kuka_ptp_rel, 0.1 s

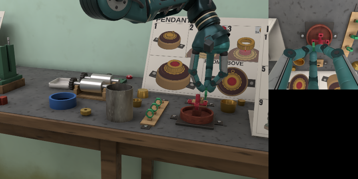R joints 19 28 72 -40 -94 -100, 493 -216 102, 0 0 -100, 23 97 0, 4, tips 0 -10 153, 11 6 153, -7 4 152. Torso joints 795. Base. Camera -237 -468 317, 80 53 -29, 56 -83 1

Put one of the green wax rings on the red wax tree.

PTP_REL {A1 0.01, A2 0.11, A3 -0.51, A4 0.02, A5 0.31, A6 0.24}
GRIP(0.0)
